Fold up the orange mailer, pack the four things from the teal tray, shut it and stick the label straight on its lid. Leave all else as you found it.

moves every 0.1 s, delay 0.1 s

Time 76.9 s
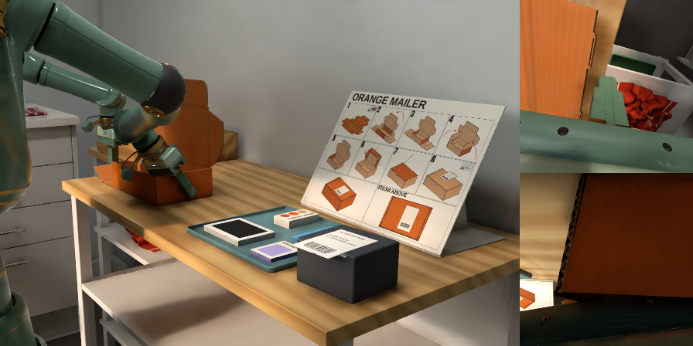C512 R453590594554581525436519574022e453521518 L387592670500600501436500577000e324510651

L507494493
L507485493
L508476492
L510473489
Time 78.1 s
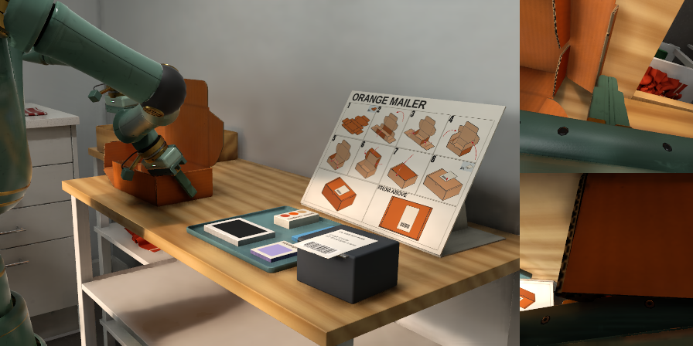C512 R453590594554581525436519574022e453521518 L403567653508599507435500576000e328500654

L522495478506500493500
L518500483506500493530
L514507487505500492500
L511512490505500492524
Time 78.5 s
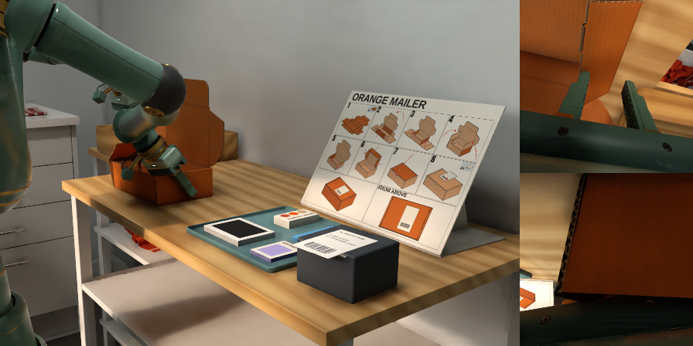C512 R453590594554581525436519574022e453521518 L414563642520597517435500576052e334501653

L507515495505500493500
L504517500506500493505
L502517503506500493500
L501516502506501493496
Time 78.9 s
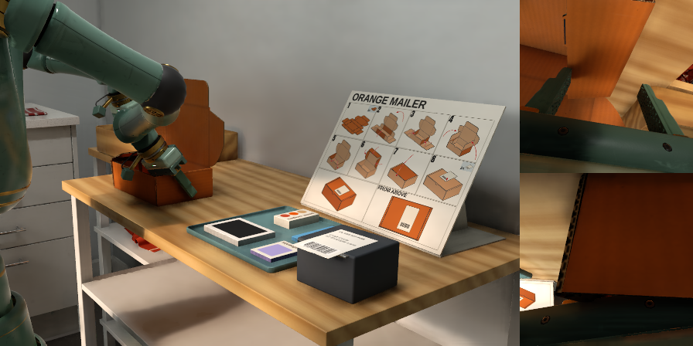C512 R453590594554581525436519574022e453521518 L417568639530592525435501576081e334506651

L503518501506500493500
L505520499506500494473
L508515495505500493500
L509509491505500494492
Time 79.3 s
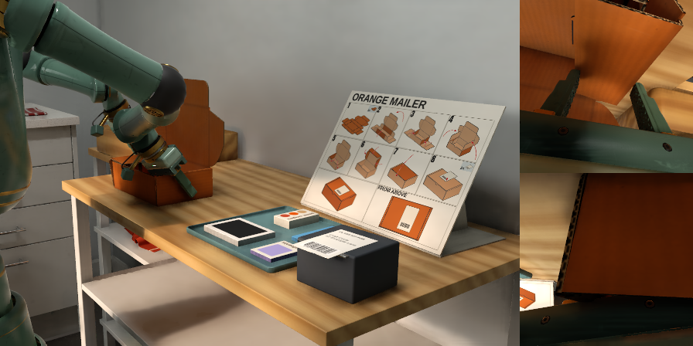C512 R453590594554581525436519574022e453521518 L418575640539585534435500576053e332512649

L506510495505501497500
L501512501505501501492
L497513505504500503500
R504508500502501498497 L497513504503500503490e505502498
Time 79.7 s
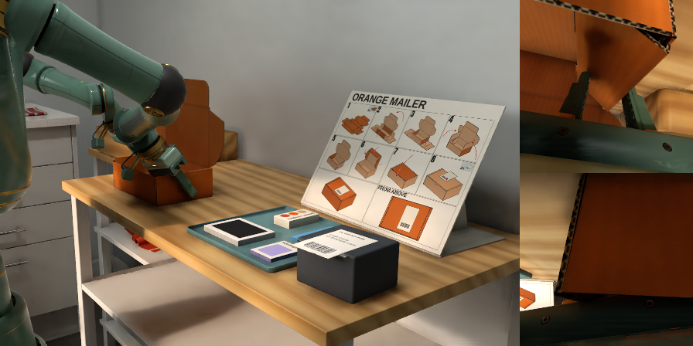C512 R453590594554581525436519574022e453521518 L420579638544581540435498576038e334516647

L497512506504500504493
L497511505505500505494
L496509506505499505494
R504508499 L495509508505499505493
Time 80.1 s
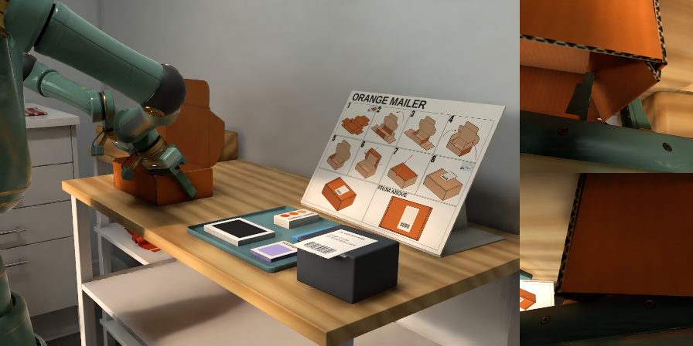C512 R453590594553581525437518575021e453521518 L419583639540580544436490576029e336517646

L495513508504500505500
L495514508504500504487
L496510507
L498508505
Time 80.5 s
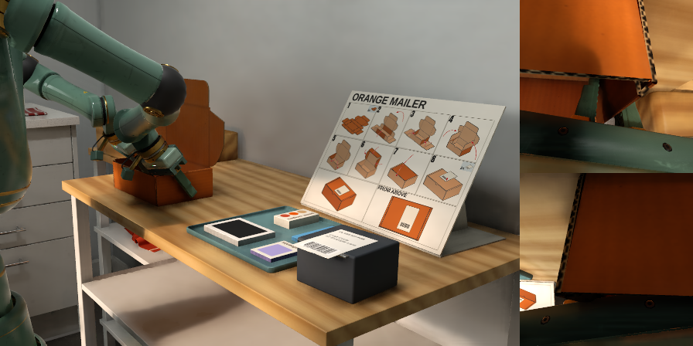C512 R453590594553581525437518575021e453521518 L418586641537580548437484576018e336519646

hold
L498508504502498502496
hold
hold
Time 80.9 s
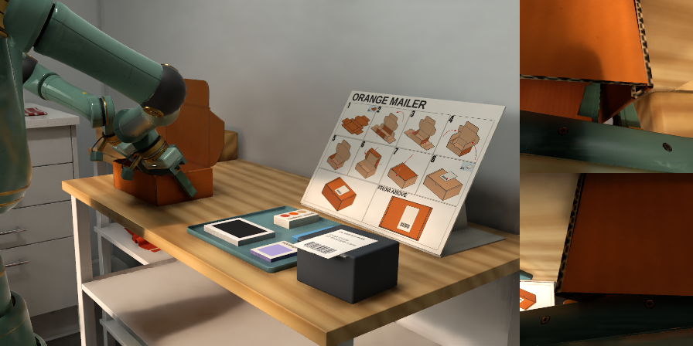C512 R453590594553581525437518575021e453521518 L417586641537580548437484576015e336519646

hold
L498510504502499503509
L498512504
L498514504
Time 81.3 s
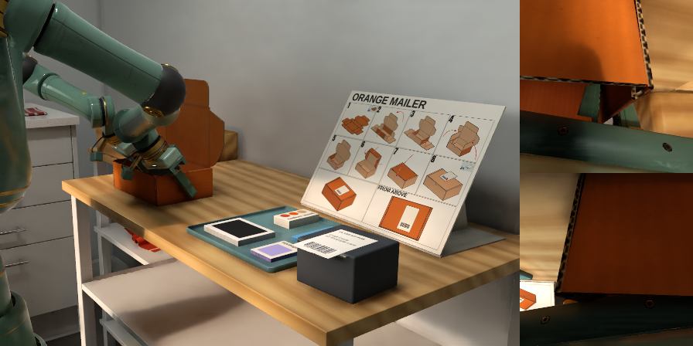C512 R453590594553581525437518575021e453521518 L417586641537579548437484576015e336519646

L499513504501499502509
L499514504
L499513504
L499513504
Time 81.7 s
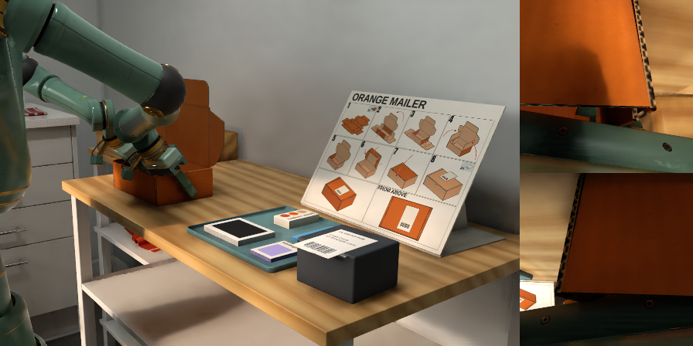C512 R453590594553581525437518575021e453521518 L417588641536580548437483576018e337520645

L499514504502499501509
hold
L500512504502499499509
hold
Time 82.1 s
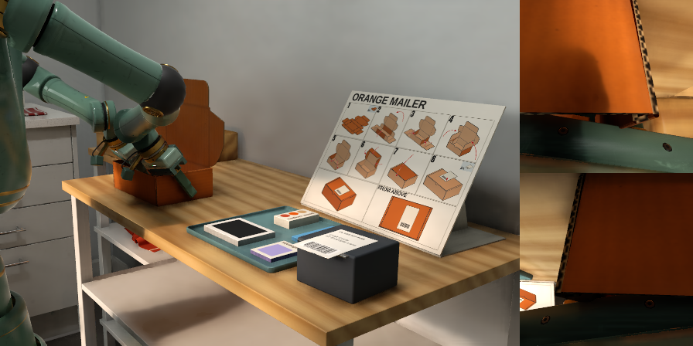C512 R453590594553581525437518575021e453521518 L417589641534581548437482575019e337520645

hold
L500512504502500499510
L500512504502500499503
hold
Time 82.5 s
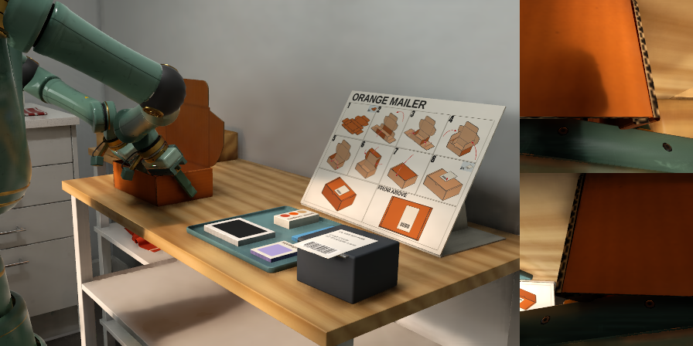C512 R453590594553581525437518575021e453521518 L417590641534581548437482575029e337520645

L501511504
hold
hold
hold
